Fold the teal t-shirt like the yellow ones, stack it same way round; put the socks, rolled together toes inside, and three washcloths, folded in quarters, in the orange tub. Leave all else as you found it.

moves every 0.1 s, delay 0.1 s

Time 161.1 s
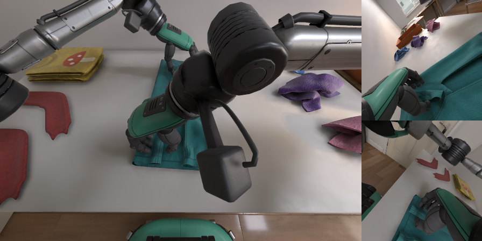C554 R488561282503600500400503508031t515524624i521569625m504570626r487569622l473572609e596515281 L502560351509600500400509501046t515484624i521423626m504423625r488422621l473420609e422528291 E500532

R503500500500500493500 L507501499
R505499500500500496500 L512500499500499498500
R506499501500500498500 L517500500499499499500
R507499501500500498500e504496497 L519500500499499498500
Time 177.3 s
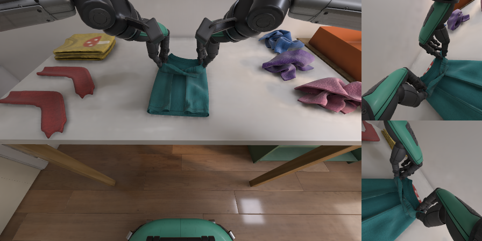C554 R518551350500597526451478584000t517539624i522553626m505552626r487547622l472548609e604514278 L485550351500597525444521420000t516461624i523448626m506450627r488453622l472451609e398515280 E500532

B464501500
B477501500
hold
hold
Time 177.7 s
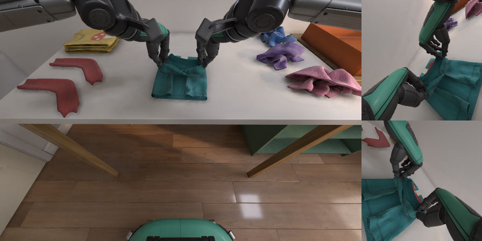C553 R518551350500597526451477584000t517539624i522553626m505552626r487547622l472548609e604514276 L485550351500597526444521420000t516461624i523448626m506450627r488453622l472451609e397515278 E500532

hold
hold
hold
hold
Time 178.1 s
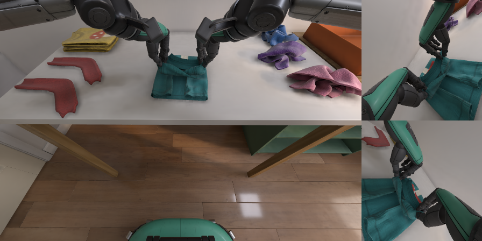C554 R518551349500597525451478584000t517539624i522553626m505552626r487547622l472548609e604514274 L485550351500597525444521420000t516461624i523448626m506450627r488453622l472451609e398515276 E500532

hold
hold
hold
hold
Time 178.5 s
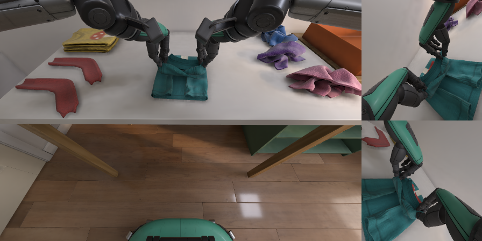C554 R518551349500597525451478584000t517539624i522553626m505552626r487547622l472548609e604514274 L485551351500597525444521420000t516461624i523448626m506450627r488453622l472451609e398515276 E500532

hold
hold
hold
R500501496503500500500 L499501496503500500500
R500501491506499499500 L499501491506501500500
